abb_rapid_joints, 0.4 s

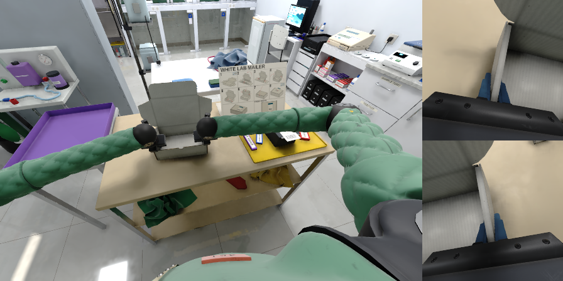R joints 67 45 -90 123 -143 83 -94, 685 -121 842, 50 -3 -86, -6 -100 0, 9. L joints 60 45 -80 121 38 -82 73, 700 119 842, 49 -3 -87, -7 -100 0, 10. Torso joints 685. Base. Head -14 47. Camera 135 -19 1444, 66 -16 -73, -24 -97 0
T_ROB_R: MoveAbsJ [67.4,44.6,-89.9,123.1,-142.6,82.7,-93.9], vmax, fine, tool0;
T_ROB_R: g_MoveTo 9.5;
T_ROB_L: MoveAbsJ [59.8,44.8,-80.0,121.4,37.8,-81.5,72.6], vmax, fine, tool0;
T_ROB_L: g_MoveTo 9.8;
Set_torso [684.8];
Set_base [0.0,0.0,0.0];
Set_head [-13.9,47.0];

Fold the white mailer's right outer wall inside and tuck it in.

T_ROB_R: MoveAbsJ [66.8,44.8,-90.5,123.1,-145.5,81.7,-93.5], vmax, fine, tool0;
T_ROB_R: g_MoveTo 7.3;
T_ROB_L: MoveAbsJ [59.8,45.3,-79.6,122.8,35.3,-81.7,73.4], vmax, fine, tool0;
T_ROB_L: g_MoveTo 25.5;
Set_base [0.1,0.1,0.0];
